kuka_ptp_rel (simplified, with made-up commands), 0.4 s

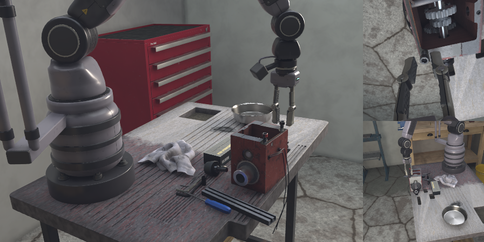R joints -1 45 104 1 31 123, 446 7 148, -1 1 -100, -84 55 1, 20. Camera 289 -806 441, -8 94 -34, 100 6 -6

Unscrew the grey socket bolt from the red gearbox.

PTP_REL {A1 -0.15, A2 -0.06, A3 0.16, A4 -0.71, A5 -0.29, A6 27.15}
GRIP(0.0)
